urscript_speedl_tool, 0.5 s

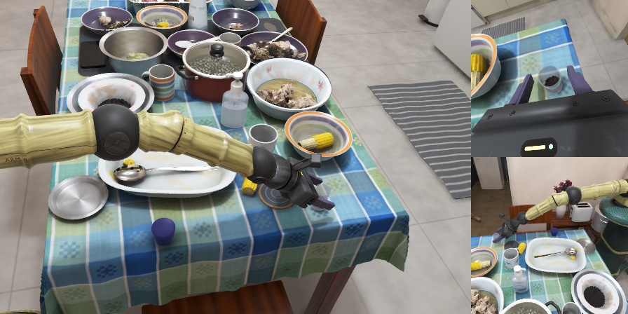R 277 755 656, 79 58 20, 24 1 -97, 67. Camera 1549, 6 70 71, 100 -8 0

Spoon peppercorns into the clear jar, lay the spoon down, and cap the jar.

speedl(in_tool([0.001, 0.004, 0.004, 0.00, 0.01, -0.01]), a=5)
rq_move(183)
